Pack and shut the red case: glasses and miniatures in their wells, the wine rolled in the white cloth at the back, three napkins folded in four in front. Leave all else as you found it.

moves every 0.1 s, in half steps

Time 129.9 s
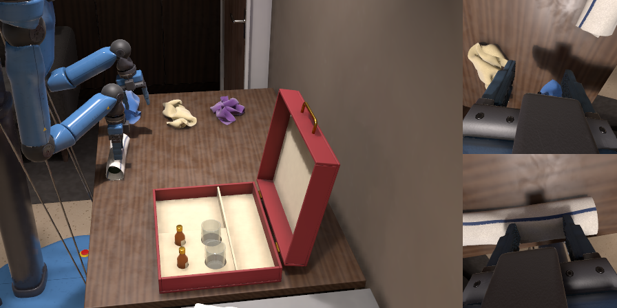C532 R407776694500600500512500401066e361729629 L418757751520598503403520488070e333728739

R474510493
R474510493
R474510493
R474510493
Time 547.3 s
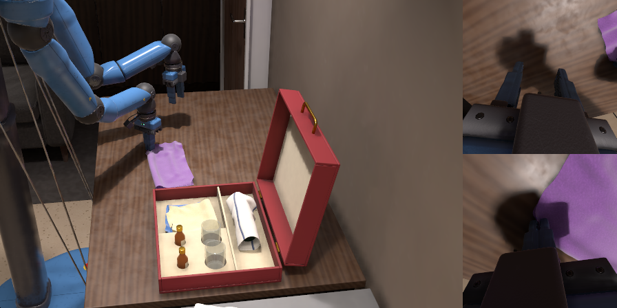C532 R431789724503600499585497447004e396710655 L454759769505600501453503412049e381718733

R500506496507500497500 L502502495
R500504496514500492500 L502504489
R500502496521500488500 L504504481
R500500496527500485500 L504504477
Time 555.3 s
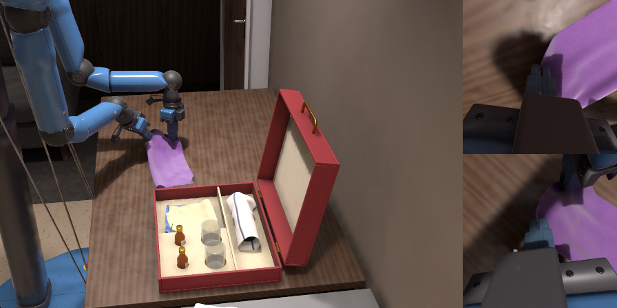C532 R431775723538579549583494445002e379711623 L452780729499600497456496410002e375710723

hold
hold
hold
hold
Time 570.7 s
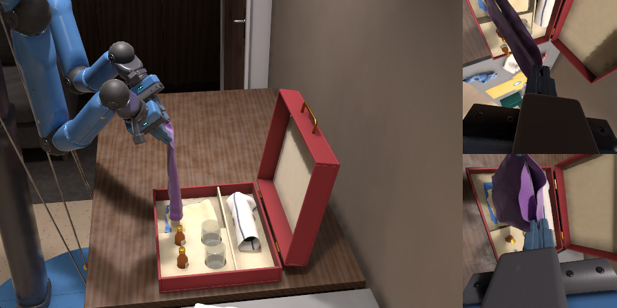C532 R463705601550577539581442512002e383711611 L459704626556570457581443512002e379706699

hold
hold
hold
hold
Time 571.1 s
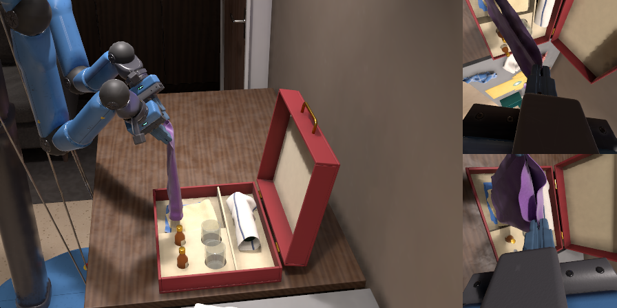C532 R463705601550577539581442512002e383711611 L459704626556570457581443512002e379706699

hold
hold
hold
B498501500
B489501500
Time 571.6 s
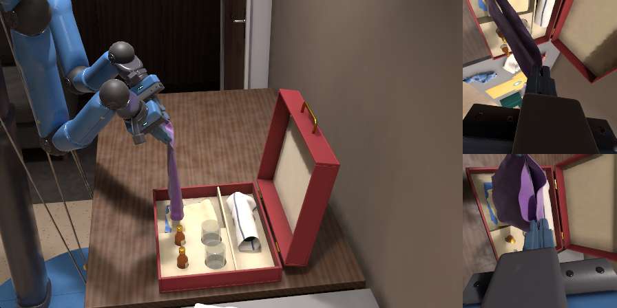C532 R463705601550577539581442512002e383711611 L459704626556571457581443512002e379706700

B474500500
B460500500
B453501500
B454501499
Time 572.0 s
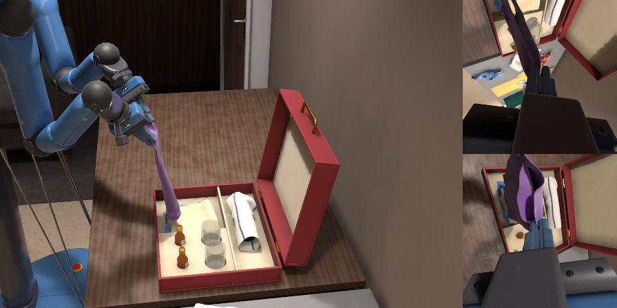C532 R452705599549578539581443512002e368711608 L448705624556571457581443512002e364706697

B463500499
L508502503 B479500500
hold
hold
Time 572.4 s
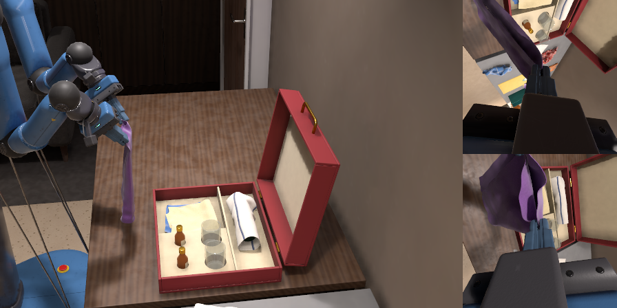C532 R435704596551577539580441512002e357711607 L431703622557570457580442512002e353706696

hold
hold
hold
hold
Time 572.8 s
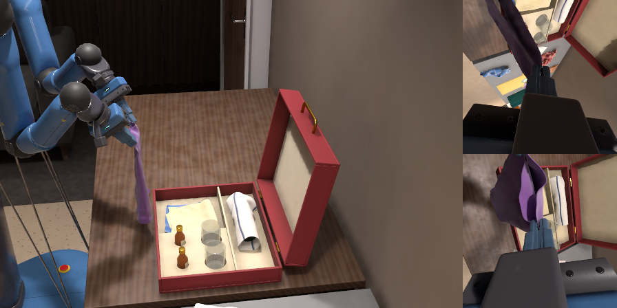C532 R439705597550578539581442512002e358711607 L435705622556571457581443512002e354706696

R494496500
hold
hold
hold
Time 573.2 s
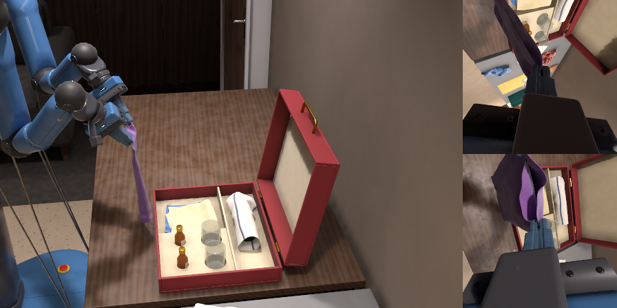C532 R438705597550577539581442512002e357711607 L434704622556570457581443512002e354706696

B500500500
R494500500 L494500500
R496506500500500500500 L496506500500500500500
R501516502499500503500 L501516502499500503500
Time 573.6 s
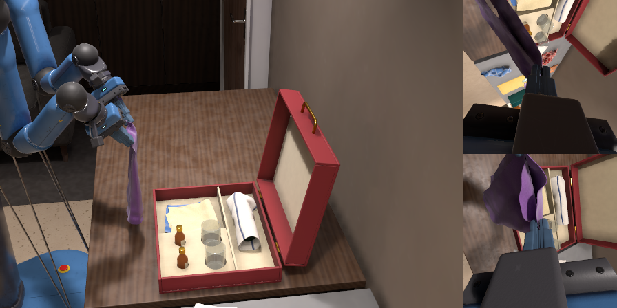C532 R438705597550577539581442512002e357711607 L434705622556571457581443512002e354706696

R506526504498500507500 L506526504498500505500
R510532503498500507500 L508532505498500507500
R508532503498500507500 L508534505498500507500
R503528503498500507500 L506530504498500507500
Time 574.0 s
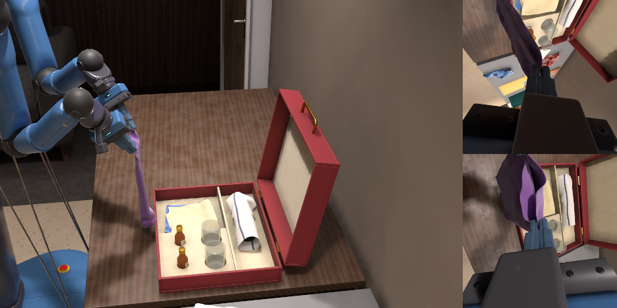C532 R439711598546580539583446513002e356711608 L435711623554572456583446513002e353707698

R501522502 L501524502
R500514500499500503500 L498514501
L498506501
hold
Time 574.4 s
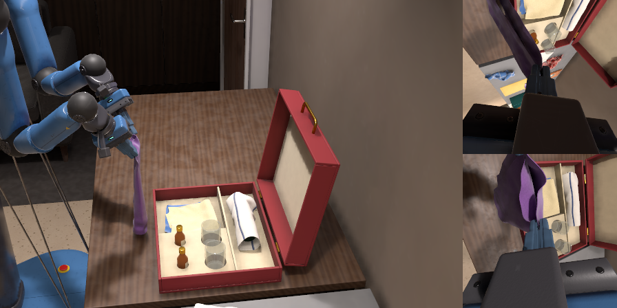C532 R439715598543582538585449513002e356711608 L435715623552573456585448513002e353707699

L503500501
hold
hold
hold
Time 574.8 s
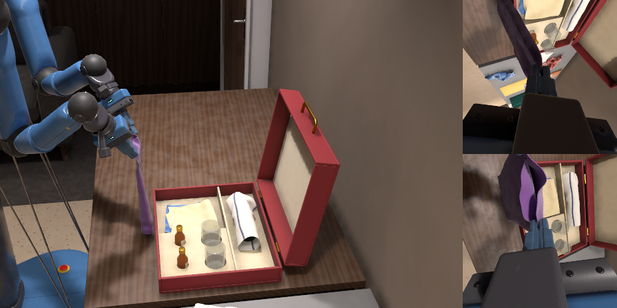C532 R440715598543582538585449513002e356711608 L436715623552573456585448513002e353707699

L499498498
R499498498 L499498498
hold
hold
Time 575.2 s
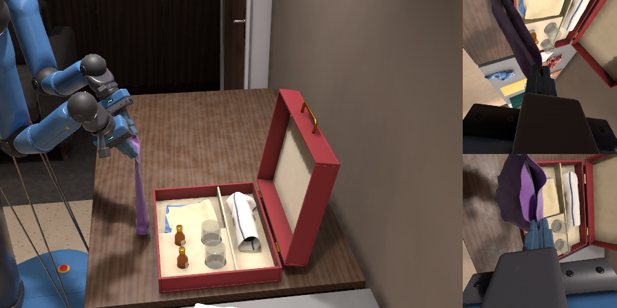C532 R439715598543582538585449513002e356711608 L435715623552573456585448513002e353707698

hold
hold
R498500501
hold
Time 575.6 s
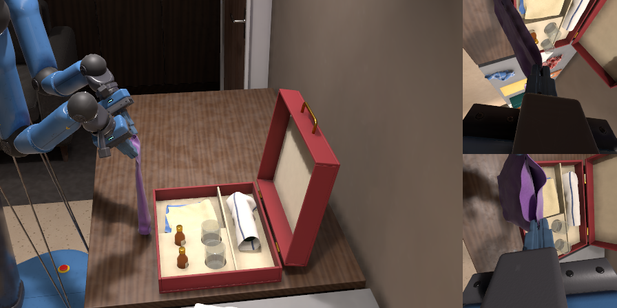C532 R439715598543582538585449513002e356711608 L436715623552573456585448513002e353707698

hold
hold
hold
hold
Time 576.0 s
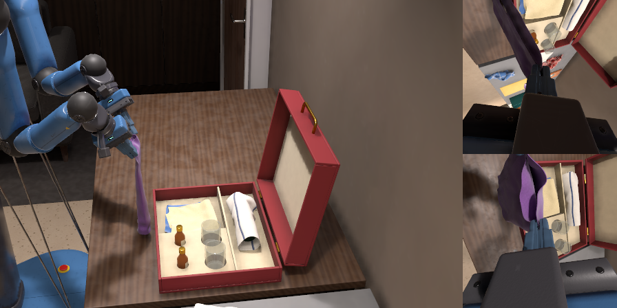C532 R439715598543582538585449513002e356711608 L436715623552573456585448513002e353707698

hold
hold
hold
hold
hold
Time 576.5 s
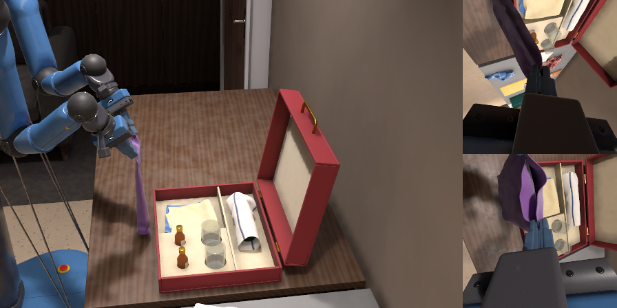C532 R439715598543582538585449513002e356711608 L435715623552573456585448513002e353707698

R500516500500500504500 L500516500500498504500
R500532500498500507500 L500532500499498509500
R500524500500500504500 L500524500
hold
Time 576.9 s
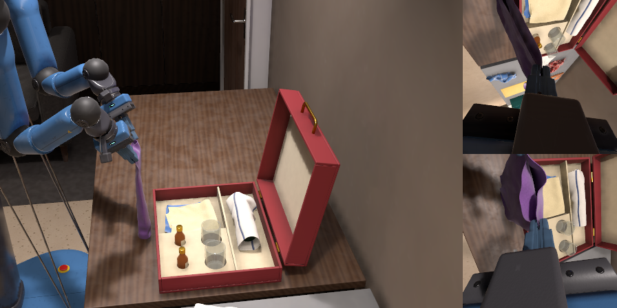C532 R439720598541583538587452513002e355711609 L436720623549575456586452514002e353707699

hold
hold
hold
B504500500
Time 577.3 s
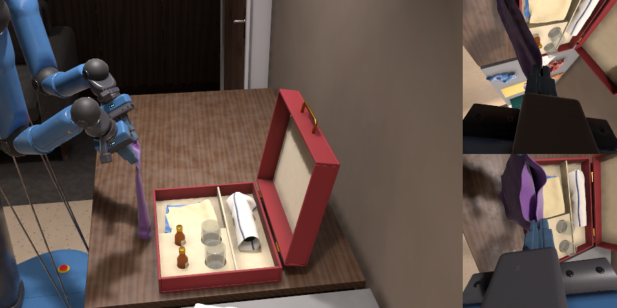C532 R439720598541583538587452513002e355711609 L435720623549575456586452514002e353707699

B512499500
B521499499
B527499499
B531499499
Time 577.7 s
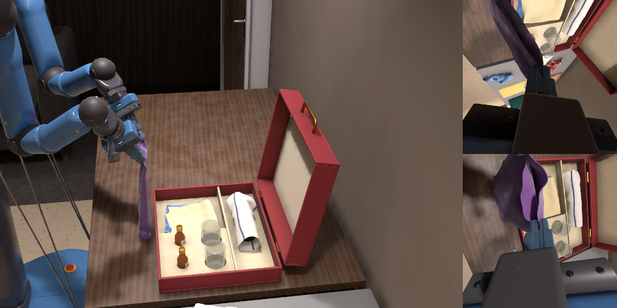C532 R444719598541583538586451513002e363711610 L441719623550575456586451514002e361707700

B532498499
B531499499
B526499499
B519499499
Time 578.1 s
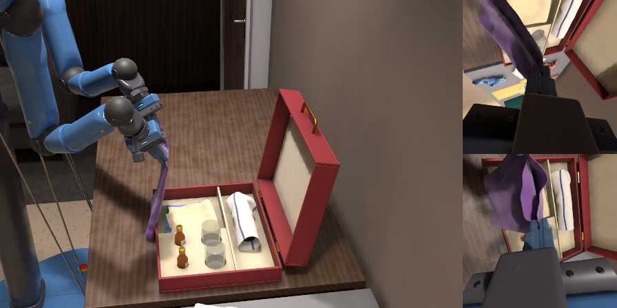C532 R460720600540583537587452513002e376711611 L456720625549575456587452514002e374707701

B510499500
hold
hold
hold
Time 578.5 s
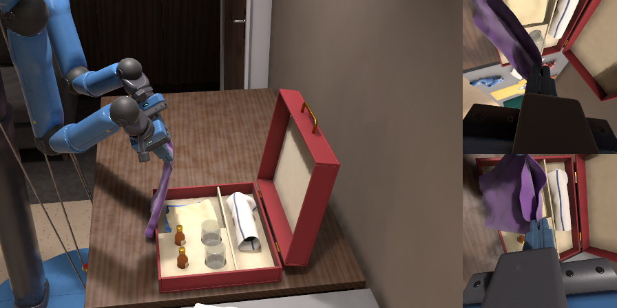C532 R463720600541583537587452513002e379711611 L460720625549575456587452514002e377707701

hold
hold
hold
hold
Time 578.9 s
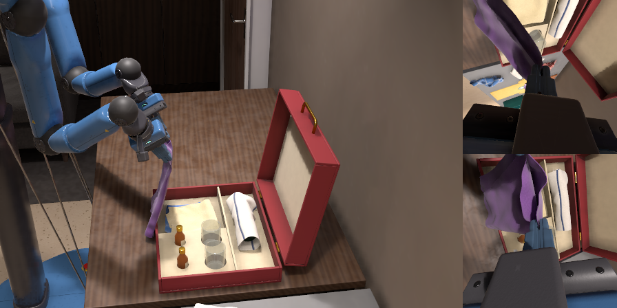C532 R463720600541583537587452513002e379711611 L459720625549575456586452514002e377707701

hold
hold
R505502502 L505502502501500502500
R514508503499500503500 L514508503
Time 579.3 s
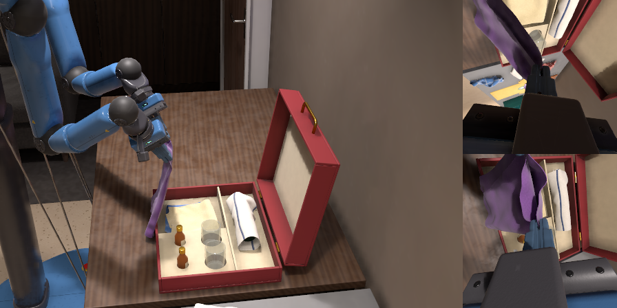C532 R463720600541583537587452513002e379711611 L459720625549575456587452514002e377707701

R523512504500500504500 L523512504500500504500
R528514506500500506500 L528516506500500506500
R530516506498500507500 L529516508500500506500
R528516506498500505500 L528514506500500506500
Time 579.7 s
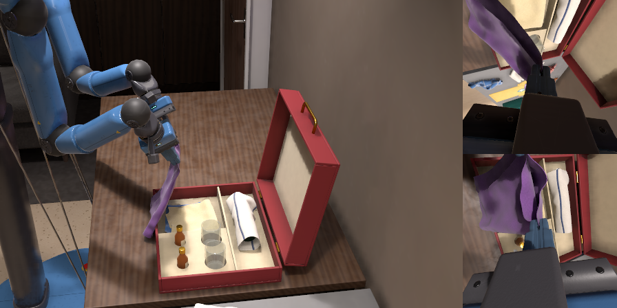C532 R469723601537585537589456513002e384711609 L465723627546577456589455513002e381706700

R528514506500500504500 L526514507500500506500
R528514506500500504500 L526514505500500504500
R527516504498500505500 L528514506500498504500
R527516504498500505500 L528516506500498506500
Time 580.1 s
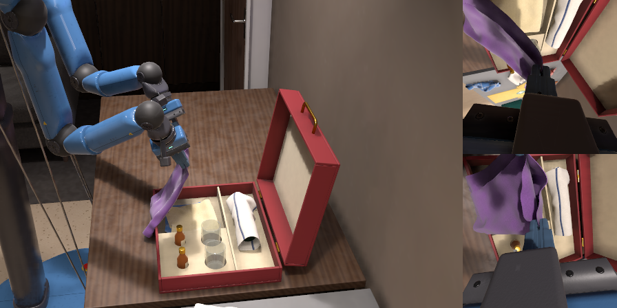C532 R475727602533587536590459514002e389710608 L471727628542579456590459514002e385704699

R527516504500500504500 L527516504
R527516504500500504500 L527518504501500504500
R527518504500500504500 L527518504502500506500
R527516504499500503500 L527516504
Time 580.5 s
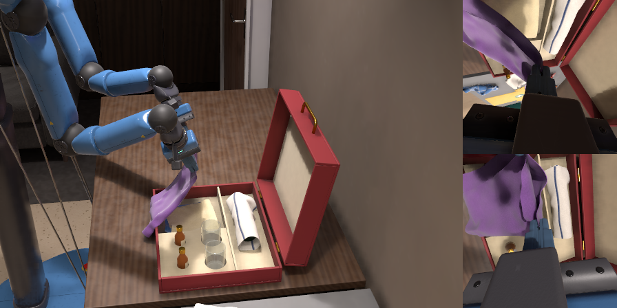C532 R482731603530588536592463514002e394709607 L478731629539581457592463514002e390702697

R527516504499500503500 L527516504501498504500
R527516504500500504500 L527516504502498506500
R527516504500500504500 L528516506500500506500
R529514504498500505500 L530514506500500504500
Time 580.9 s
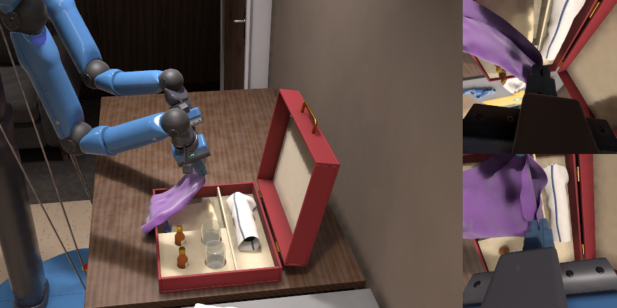C532 R488734604527589536593466515002e399708606 L484735630536583458593466514002e396699696

R529512504498502505500 L530512506500500504500
R530512506500502504500 L530512506500500504500
R530512506500500504500 L530512506500500504500
R527512504500500504500 L527512504500500504500
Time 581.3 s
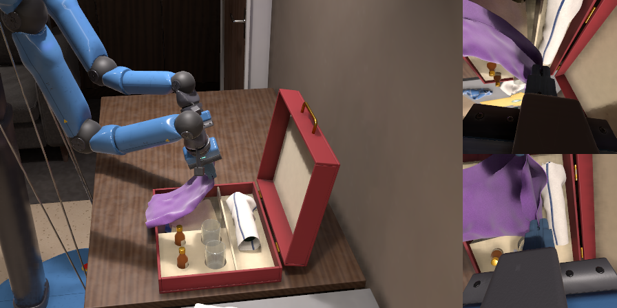C532 R495738606524591535594470514002e406705605 L491738631533584458594470514002e402695695

R522508502500500504500 L520508503500500504500
R514506503 L514506503
R507502502 L507502502
hold
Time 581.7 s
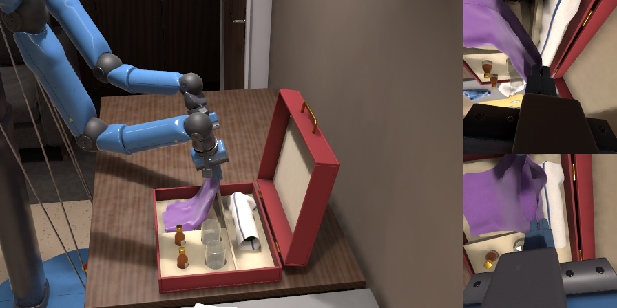C532 R498739606522591535595472514002e410704605 L494739631531585458595472514002e405693694

hold
R498498501
hold
hold
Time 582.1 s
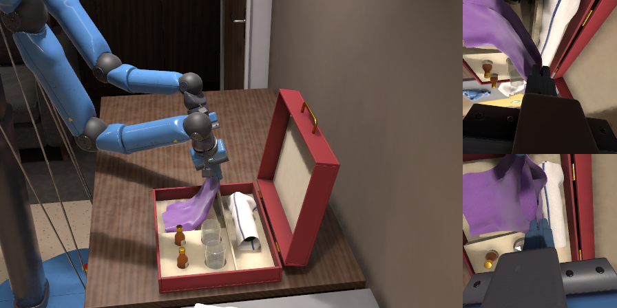C532 R498739606522591535595472514002e410704605 L494739631532585458595472514002e405693694

R503500501499500503500 L503500501
R503500501 L503502501
R501500502500500500500
R500500500
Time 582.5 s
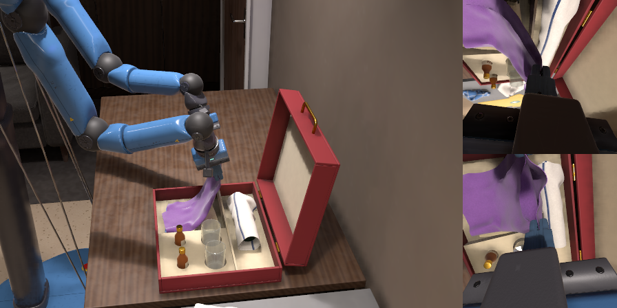C532 R499739606521591534595472515002e410704605 L495740631532585458595472514002e406693694

hold
hold
L500498500
R498496501 L498496501
R491482499500500496500 L491482499499500496500
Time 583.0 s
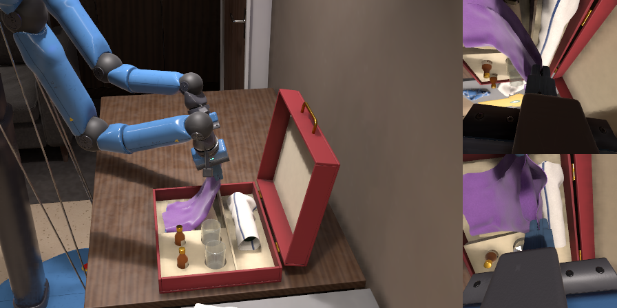C532 R498739606522591534595472514002e410704605 L494739631532585458595471514002e405693694

R482466498501500491500 L482466498502500493500
R471448496502500489500 L471448496502500489500
R462436496503500486500 L464436495502500484500
R456434498502500484500 L456436498502500484500
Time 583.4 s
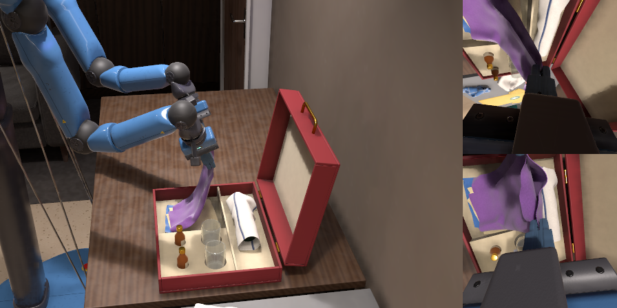C532 R493729605530589535592464514002e404706605 L489729631539582458592463514002e399697695

R455438500503498486500 L454438498502500484500
R455440505503498486500 L454440503503500486500
R454442509503500486500 L456442508503500486500
R459446522503500486500 L459446520501500487500
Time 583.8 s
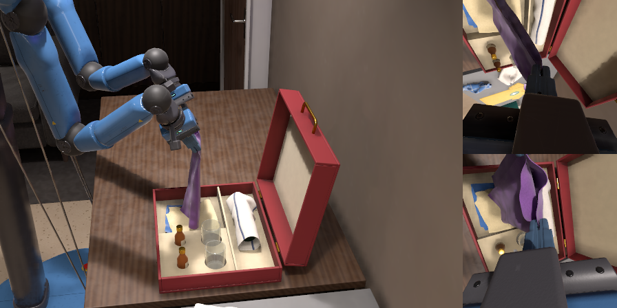C532 R482714607541583537587452513002e396709606 L478714632549577460586451513002e390702697

R464448535502500489500 L464450535502500489500
R475456551503498490500 L476456548503500490500
R487466561502498493500 L488466558502500493500
R505480567 L505480567
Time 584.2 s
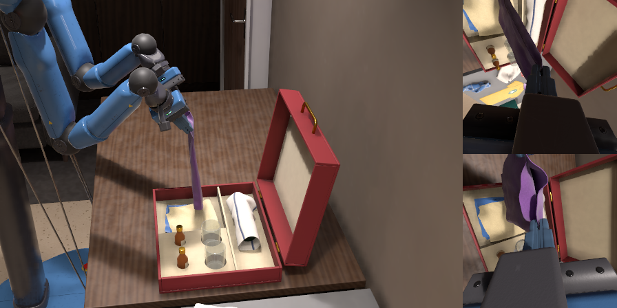C532 R477705618546580538583446513002e391710609 L473705643555574461583446513002e385705701

R517492573502500499500 L517492571502500499500
R524498574 L526498573503498501500
R524500574503498501500 L526500573
R524498574 L524500574
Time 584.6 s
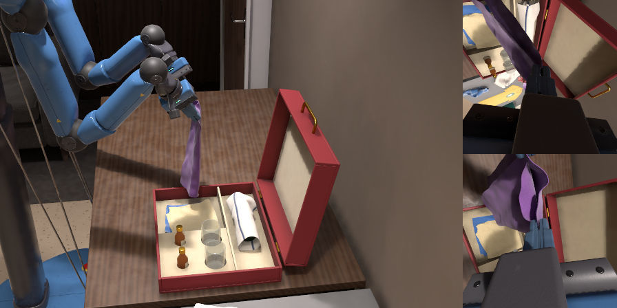C532 R482704635545580539584447513002e394709613 L479704659554575462583446513002e386706707

R523498575503498501500 L523500575503498501500
R523498575 L523500575
R523498577 L524500574
R523502575502500499500 L524502574501500502500
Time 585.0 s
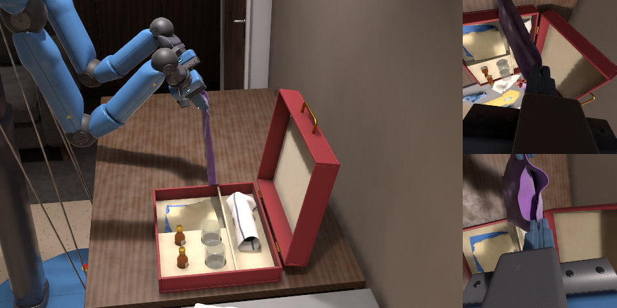C532 R487704651545580540584447513002e399708617 L484704676554576463583446513002e388706712

R523504575503498501500 L523504575
R521506576 L519506576503498501500
R516508575503500501500 L517508577503498501500
R514508576503500501500 L516508575503498501500
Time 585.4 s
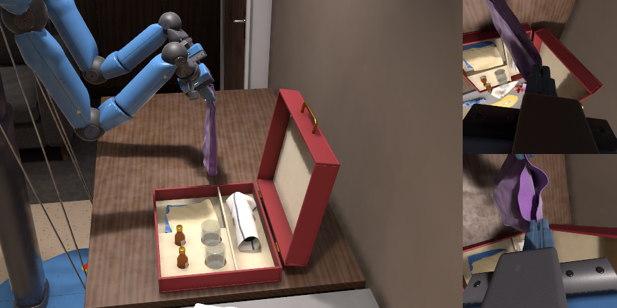C532 R492706668543580542584448513002e404706623 L488706693553577464584447513002e390705717

R514508576 L516510575
R514510576501498502500 L514512576501498502500
R514512576 L514512576
R514510576 L514512576501500504500
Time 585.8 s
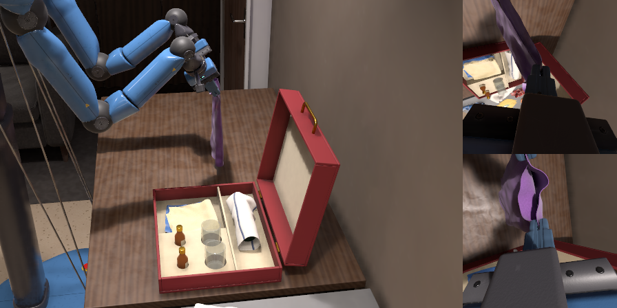C532 R495709685542580542585449513002e409703630 L491709710553578465585448513002e392704723

R514510576503500501500 L516510575
R514510576 L516510575503498501500
R515510571503498501500 L514510574
R512508558 L512506558
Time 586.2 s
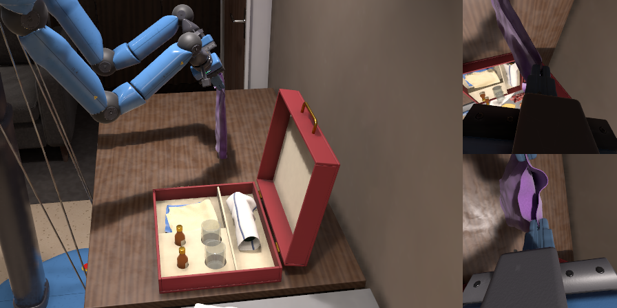C532 R499711702540580544586450513002e413699637 L495711726552579466585449513002e395703729

R506504538 L509506539
R503500518 L503502518
L500498504
hold
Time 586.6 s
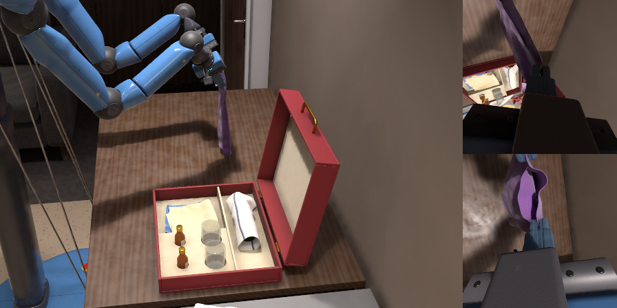C532 R499712706540580544586450513002e415698640 L496712730552579466585449513002e396702731

L499500498501500502500
hold
hold
hold
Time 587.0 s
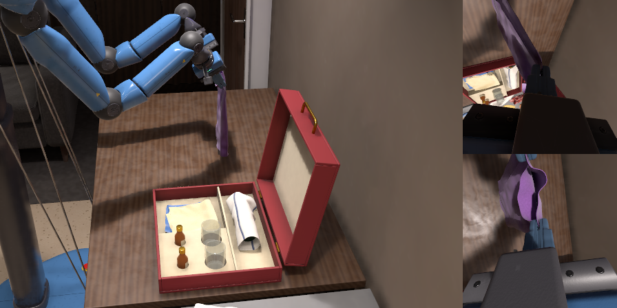C532 R499712705540580544585450513002e415698640 L496712730551579466586450513002e397702731

hold
R499514498499500503500 L499512498501500502500
R497530499500500504500 L499530498500500504500
R496544500499500509500 L496544500499500509500
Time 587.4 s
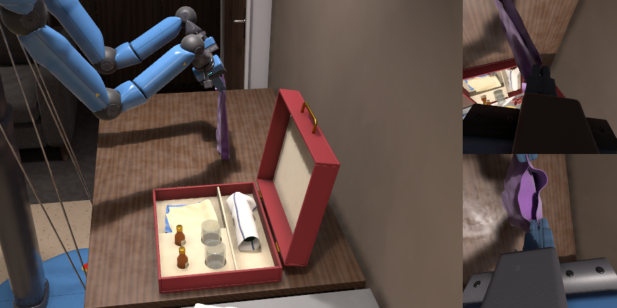C532 R499715705539581544586452513002e414698640 L496715730550580466587452513002e396702731

R490552497498500511500 L489550498498500511500
R476550494500500511500 L477550496500498511500
R463546493500500511500 L463546493502498510500
R453540490500498511500 L453540490502498510500
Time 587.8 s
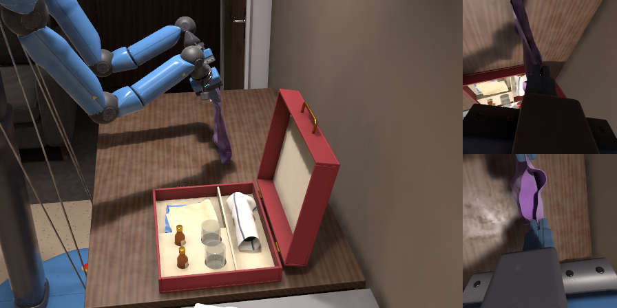C532 R493727704531585543591460514002e411700638 L490727728542584467591460514002e392704729

R449536490500498511500 L449536490502498510500
R449536490501498508500 L448536488504502509500
R451538489501496508500 L451538489506506510500
R451538489501494508500 L453538488507506508500
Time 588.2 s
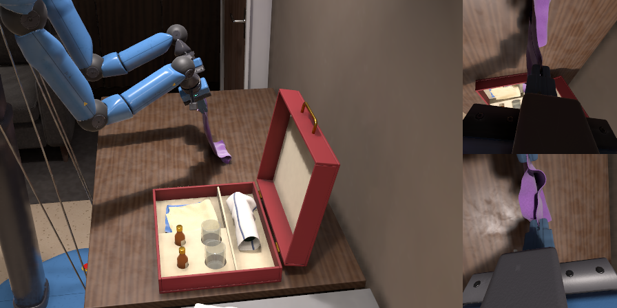C532 R483734702525586544592465515002e404704634 L480734726536588469593465511002e384707727

R451538489501492508500 L453538488507506508500
R451538489501492508500 L451538489505508509500
R451538489501494508500 L451536489505508509500
R451538491501494508500 L449538490507508508500
